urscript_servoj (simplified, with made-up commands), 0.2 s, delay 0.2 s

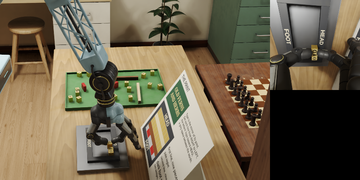R joints 15 31 5 123 -4 22 -16, 602 -95 49, 7 1 -100, 98 16 7, 10, tips 0 -19 158, 30 95 176, 0 15 160, -30 96 176. Torso joints 514. Camera 698 -1245 1030, -1 84 -55, 100 3 3
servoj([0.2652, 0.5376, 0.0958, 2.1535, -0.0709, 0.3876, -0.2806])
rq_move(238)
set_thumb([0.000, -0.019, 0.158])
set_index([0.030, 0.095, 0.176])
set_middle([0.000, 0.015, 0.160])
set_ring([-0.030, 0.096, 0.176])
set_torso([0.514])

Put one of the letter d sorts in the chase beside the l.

servoj([0.2631, 0.5595, 0.0918, 2.1493, -0.0742, 0.3665, -0.2802])
rq_move(255)
set_thumb([0.000, -0.014, 0.156])
set_middle([0.000, 0.007, 0.157])
